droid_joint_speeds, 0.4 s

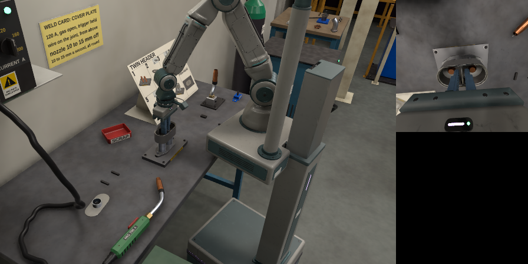R joints -28 25 22 128 -19 30 54, 322 289 111, 0 1 -100, -21 98 0, 13. Torso joints 601. Base. Camera -457 1079 892, 50 -64 -58, -77 -64 5

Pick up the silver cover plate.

[-0.18, 0.00, 0.03, -0.31, 0.23, 0.28, 0.32, 0.88, 0.000, 0.000, 0.000, 0.000]
